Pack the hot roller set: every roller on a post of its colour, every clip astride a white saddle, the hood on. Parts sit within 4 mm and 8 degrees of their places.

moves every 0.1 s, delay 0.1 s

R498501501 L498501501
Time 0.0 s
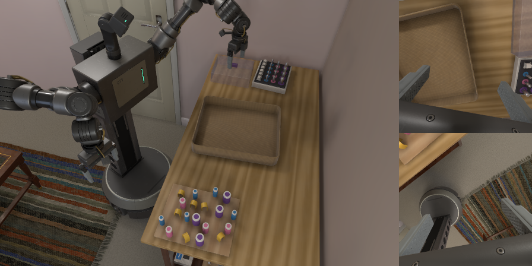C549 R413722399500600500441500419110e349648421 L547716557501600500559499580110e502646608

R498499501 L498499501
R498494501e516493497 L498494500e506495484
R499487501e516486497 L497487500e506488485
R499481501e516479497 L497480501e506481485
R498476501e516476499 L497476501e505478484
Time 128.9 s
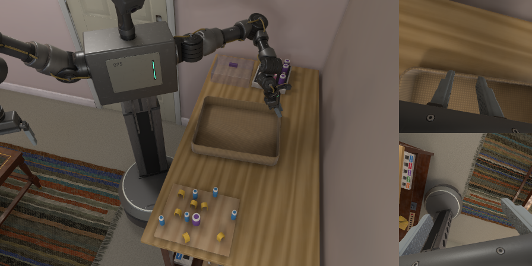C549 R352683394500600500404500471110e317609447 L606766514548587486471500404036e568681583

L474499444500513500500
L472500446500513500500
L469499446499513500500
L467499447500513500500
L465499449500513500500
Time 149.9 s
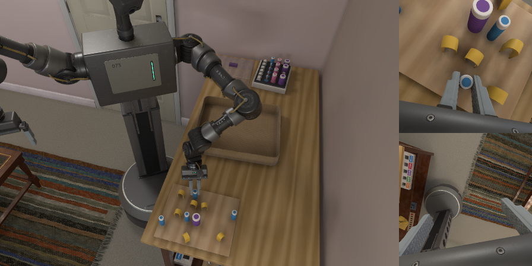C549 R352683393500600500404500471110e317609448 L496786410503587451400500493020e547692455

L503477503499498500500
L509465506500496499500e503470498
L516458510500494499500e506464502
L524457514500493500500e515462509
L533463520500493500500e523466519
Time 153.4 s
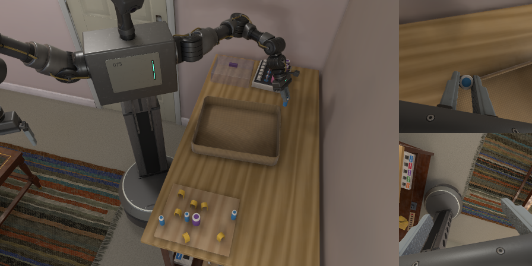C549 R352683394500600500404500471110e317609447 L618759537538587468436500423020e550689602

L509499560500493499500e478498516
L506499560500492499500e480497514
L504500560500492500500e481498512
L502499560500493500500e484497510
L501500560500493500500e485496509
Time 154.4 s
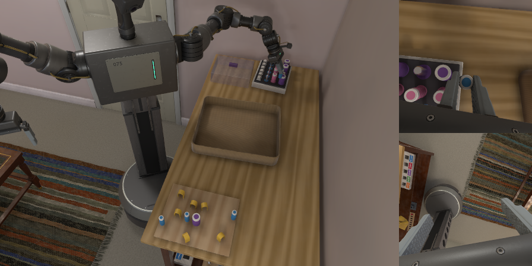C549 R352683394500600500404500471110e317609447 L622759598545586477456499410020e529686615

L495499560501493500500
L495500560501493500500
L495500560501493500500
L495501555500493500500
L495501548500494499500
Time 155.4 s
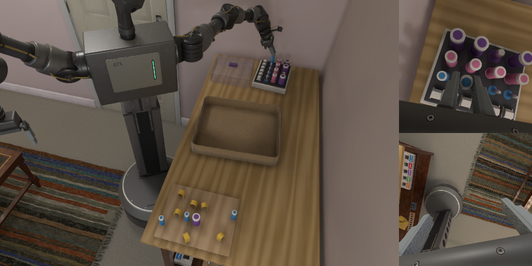C549 R352683394500600500404500471110e317609447 L619761642548587487473500404020e536683612

hold
hold
hold
hold
L498500497
hold
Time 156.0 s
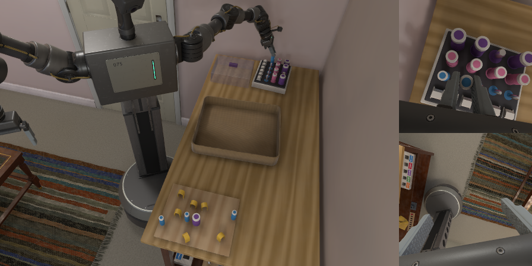C549 R352683394500600500404500471110e317609447 L619761642548587487474500404020e536683612

L497499498
hold
hold
hold
L498507499
L498514499
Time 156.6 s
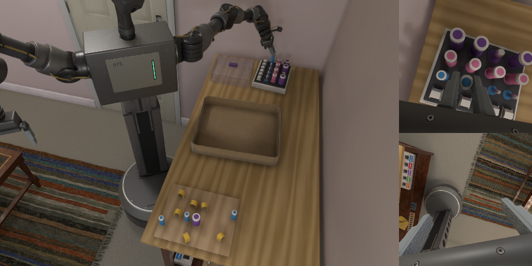C549 R352683394500600500404500471110e317609447 L619761642548587487474500404020e535683613

L498519499
L499520499
L499524499
L498527499
L498523499
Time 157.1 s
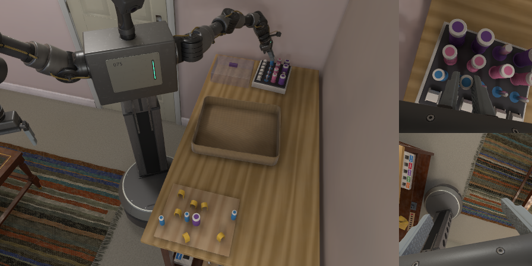C549 R352683394500600500404500471110e317609447 L619770642548587487473500404020e538689610

L498515499
L498507499
hold
hold
hold
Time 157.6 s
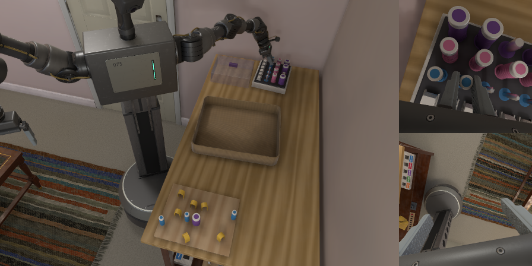C549 R352683394500600500404500471110e317609447 L619777642549586487473500404020e540694608

Le509506493
hold
hold
hold
L498501499500500500513
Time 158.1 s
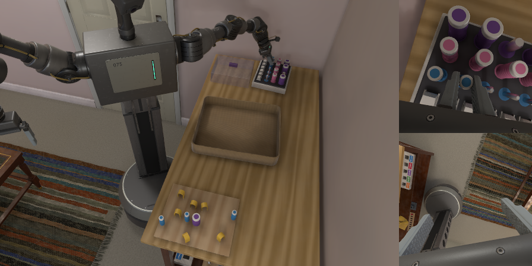C549 R352683394500600500404500471110e317609447 L619777642548586487474500404020e541695607

hold
hold
hold
hold
hold
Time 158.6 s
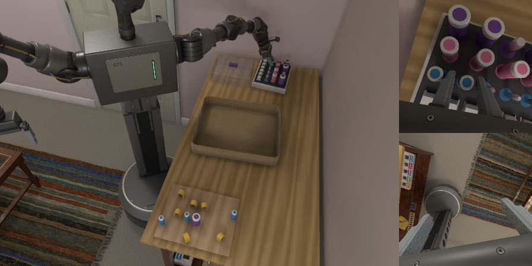C549 R352683394500600500404500471110e317609447 L619777642548587487473500404033e542696607

L497494498
L497488498
L497481498
L497475498
L497477492500501500500
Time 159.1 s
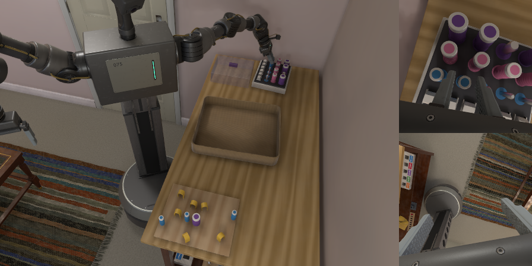C549 R352683394500600500404500471110e317609447 L619772642548587487474500404033e540693609

L496483480500502500500
L495491464499504500500
L494496450499505500500
L494499442500506500500
L494499439500506500500
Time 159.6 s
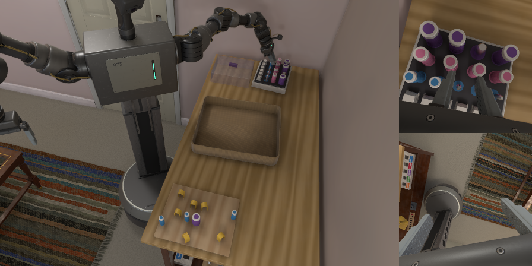C549 R352683394500600500404500471110e317609447 L618766626547587484468500405033e528688615

L494499438500507500500e494495503
L494500437499507500500e501489501
L492500438499507500500e505495499
L492500438499506500500e507504497
L492499438499506500500e508507496
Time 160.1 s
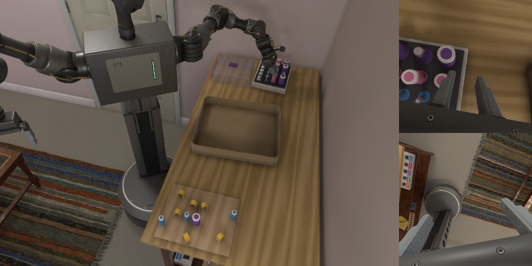C549 R352683394500600500404500471110e317609447 L615766596545587479458500409033e523687618

L491500438500507500500e512510494
L491499438500507500500
L491500439500507500500
L489500439499506500500e521508489
L488500439499506500500e524510486
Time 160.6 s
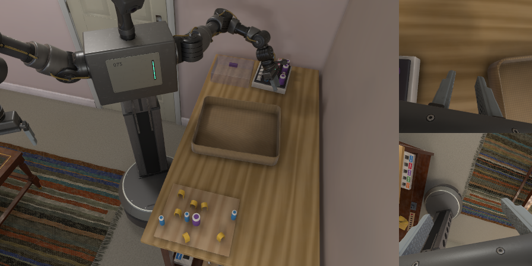C549 R352683394500600500404500471110e317609447 L611766565543587475448501414033e529690615

L487499439500506500500e527508484
L487499439500507500500e531505481
L486500439500507500500e533503479
L485500440500506500500e535504475
L484499440500506500500e536503472
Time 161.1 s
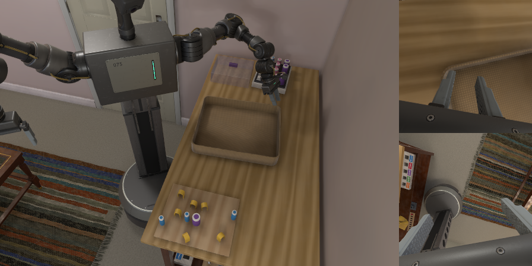C549 R352683394500600500404500471110e317609447 L605766534540587470439501420033e542693607

L483499441500506501500e537502470
L482499440499507501500
L481500441500507500500
L480500441500507500500
L479499441500506500500e539489450
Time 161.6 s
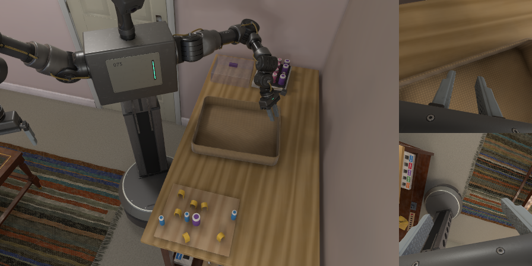C549 R352683394500600500404500471110e317609447 L597766505536587466431500428033e561692591

L478499441500506500500
L477498442500506500500
L476499443500506500500e531474433
L475500444500506500500e524478432
L473500443499507500500e518483432
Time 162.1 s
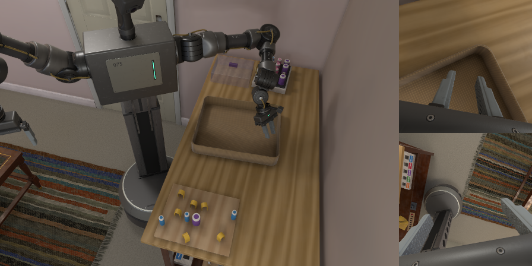C549 R352683394500600500404500471110e317609447 L587766476533587462424501435033e579683561

L472499443499507500500e511489433
L472498444500506500500e507491431
L471499445500506500500e501492431
L471499446500506500500
L472499448500507500500
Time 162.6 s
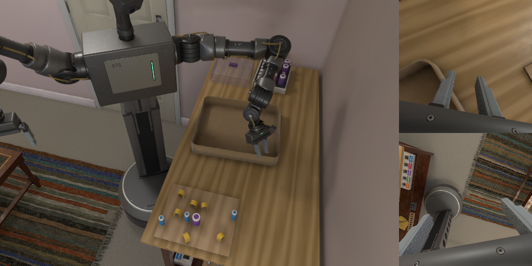C549 R352683393500600500404500471110e317609447 L573766447529587459417501444033e585677525

L471499448499507501500
L470500448499506500500
L469499447500506500500
L468499447500507500500e478496443
L467499446500507500500
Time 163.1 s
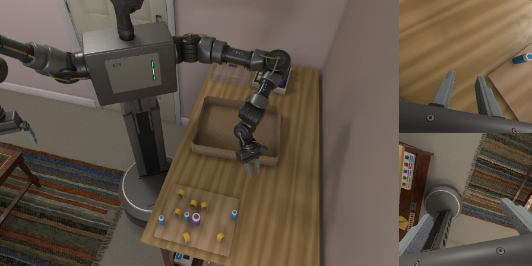C549 R352683393500600500404500471110e317608447 L559766420523587456412500453033e579675495

L468499448500506500500
L468501449499506500500
L469505450499506500500
L472512455499506500500
L476519463500505500500
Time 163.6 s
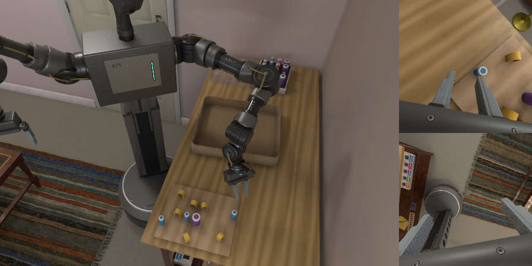C549 R352683393500600500404500471110e317609448 L543768393518587454407500463033e565676471

L484521476500504500500
L492518489
L498511498499501500500
L500505501
hold
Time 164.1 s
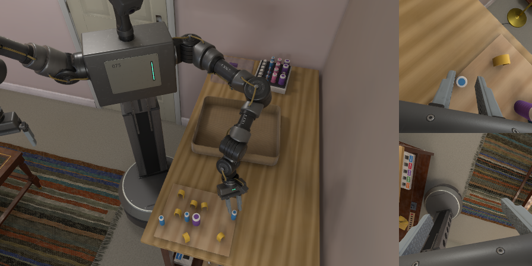C549 R352683393500600500404500471110e317609448 L537776384516587453405500467033e556682462

hold
hold
hold
R499500501
L500499503
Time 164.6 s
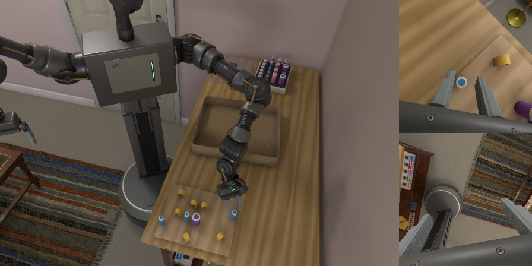C549 R352683393500600500404500471110e317609448 L537776384516587453405500467033e556683462

L501499504
hold
hold
hold
L499505501
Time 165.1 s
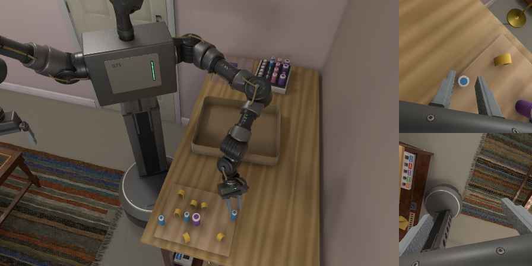C549 R352683393500600500404500471110e317609448 L538776385516587453405500467033e557683462

L499511501
L500519502
L500522501e494513496
L500519501
L499512500
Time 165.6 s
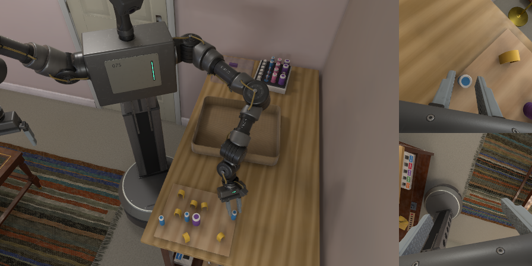C549 R352683393500600500404500471110e317609448 L538784385516587453405500467033e556687461

L499506501
hold
hold
hold
L499499501500501500483
hold
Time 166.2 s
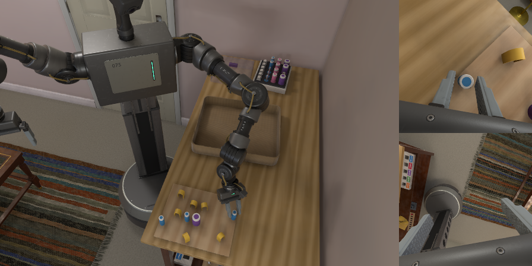C549 R352683393500600500404500471110e317608447 L538786385516587453405500467033e555689461

hold
hold
L500500501500499500493
hold
L500496501
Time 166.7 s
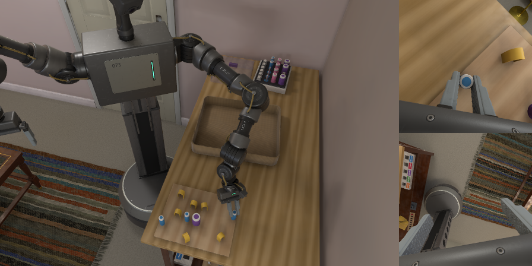C549 R352683393500600500404500471110e317608447 L538786385516587453405500468020e555689461

L500490501500498499504
L502477504500495499500
L504465509500492500500
L509455516500490500500
L515454525500488500500e514469513
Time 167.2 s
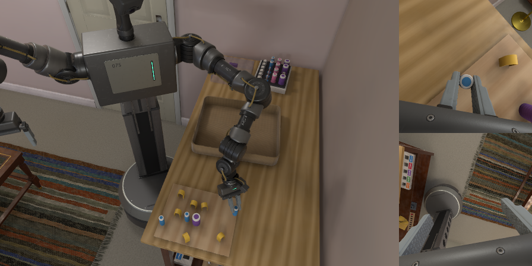C549 R352683393500600500404500471110e317608447 L539776387520587454408500460020e557684462

L520460533500487500500
L524468540500487500500
L527479545501487500500
L529488549501487500500
L530496552501487500500
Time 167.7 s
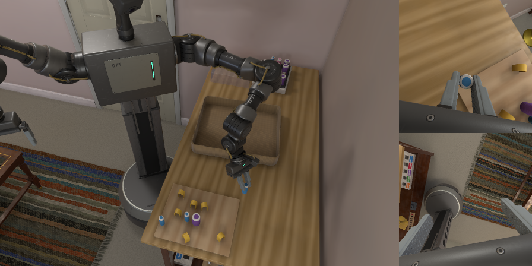C549 R352683393500600500404500471110e317608447 L550759405529587459419500442020e566672473

L531499554500487500500e521496534
L531500555500487500500
L530500555500486500500
L529500555501486500500
L528500554501486500500
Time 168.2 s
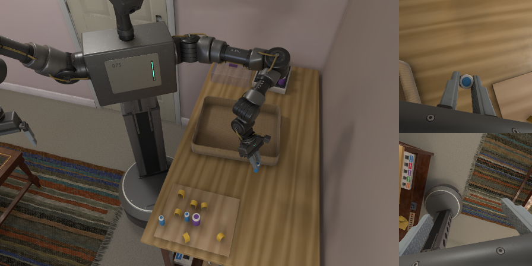C549 R352683393500600500404500471110e317609447 L566759431537587466434499425020e577670491

L528500555501487500500
L527500556500487499500
L526500556500487499500
L525500556500486500500
L525500556500486500500
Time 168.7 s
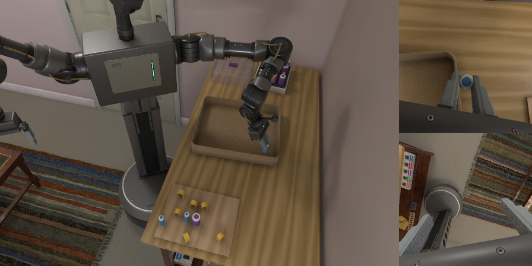C549 R352683393500600500404500471110e317609447 L579759459544587476453500412020e584672515

L524500557500487500500
L522500557501487500500
L521500558501487500500
L520500558500487499500
L519500559500487499500
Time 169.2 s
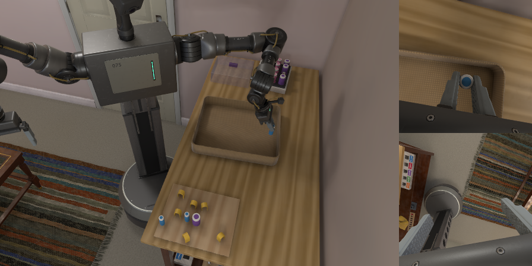C549 R352683393500600500404500471110e317609447 L591759487548587487474500403020e584678543

L518500559500486500500e484507554
L517499559500486500500e482497551
L517499560500487500500e480488547
Re502500499 L515499560500487499500e478481544
L513499559501487499500e477477538
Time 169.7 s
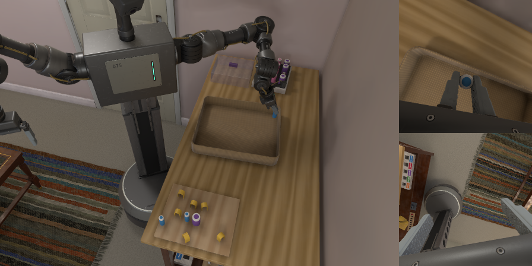C549 R352683394500600500404500471110e318609448 L601759517549587498497500400020e575679572

L512498558500487499500e477476536
L510500559500487500500
L509498558500487500500
L508498560500487500500
L508499561500487500500e470499532
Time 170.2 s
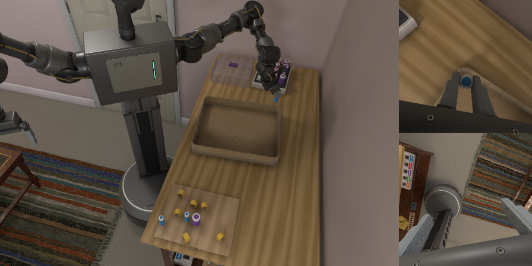C549 R352683393500600500404500471110e317609447 L607759546549587510520500402020e562670591

L508500561500487499500
L507500560500486499500
L506500561500486500500e476500520
L505499560500487500500e477501518
L504499560500487500500e480502515
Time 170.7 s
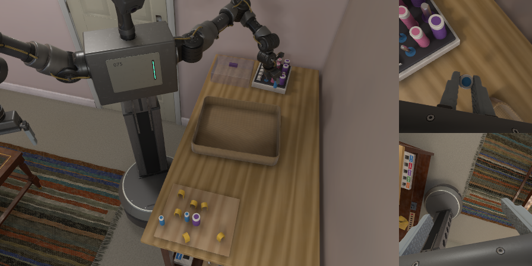C549 R352683394500600500404500471110e317609447 L611759577545587521542500409020e548668604

L503499560501487500500e482502512
L504499559500487499500
L504499561500487499500
L503499561500487500500
L502499560501487500500
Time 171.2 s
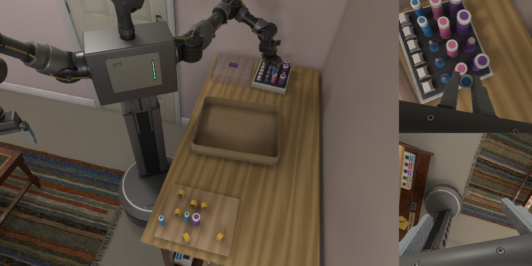C549 R352683394500600500404500471110e317609447 L614759607539587530562499421020e538668611

L501500555501488500500e500507501
L501501548501489500500e501511500
L500502536500491500500e503511499
L500504522500494499500e505508498
L499504511
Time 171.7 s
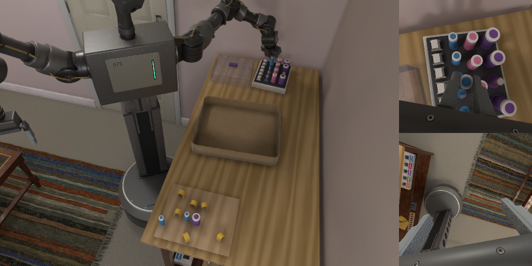C549 R352683394500600500404500471110e317609447 L615760631533587537575500434020e536671612

hold
hold
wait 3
L499500499
hold
hold
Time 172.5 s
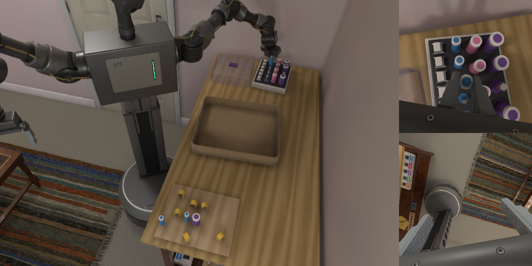C549 R352683394500600500404500471110e317609447 L615761633533587538576500435020e536671612

hold
L498506499
L498513499
L499519499
L499521500
L499524500
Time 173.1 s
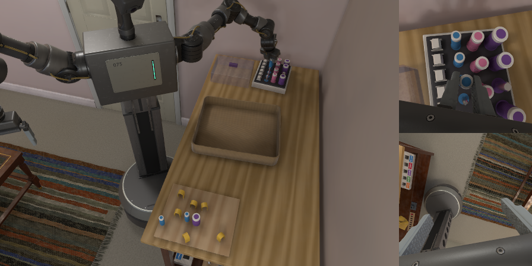C549 R352683394500600500404500471110e317609447 L615766632533587538576500435020e537674612

L498527500
L498522500
L498515500
L499507500
hold
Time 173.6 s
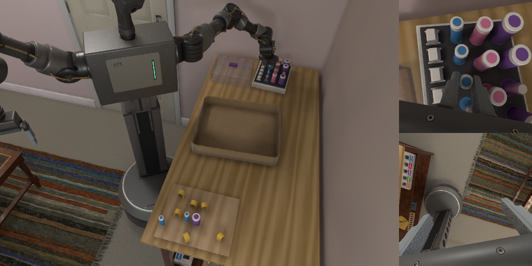C549 R352683394500600500404500471110e317609447 L614777633533586538576500435020e538682611

hold
L499501499
hold
L499501499500500501513
hold
hold
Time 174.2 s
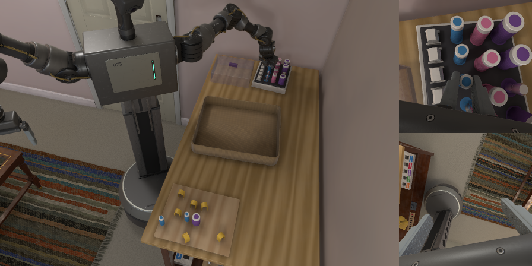C549 R352683394500600500404500471110e317609447 L614777633533586538576500435020e539682611

hold
hold
hold
L498495500
L498489500
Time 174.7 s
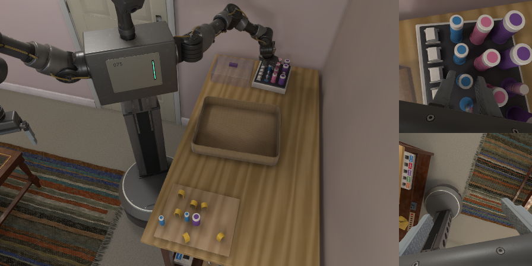C549 R352683394500600500404500471110e317609447 L614777632532587538576500435033e539682610

L499483499
L499479498
L499479490499501500500
L498485476499503501500
L498492460498505501500e505497498
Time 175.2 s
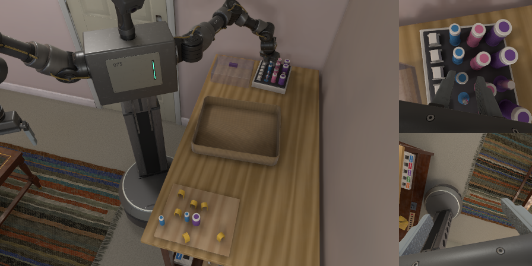C549 R352683394500600500404500471110e317609447 L614769630532587537575500434033e538676611

L498497448498506502500e509502495
L497500441498506502500e515500491
L497501439498506502500e520500488
L496501439498506502500e520502486
L496500439498507503500e522503483
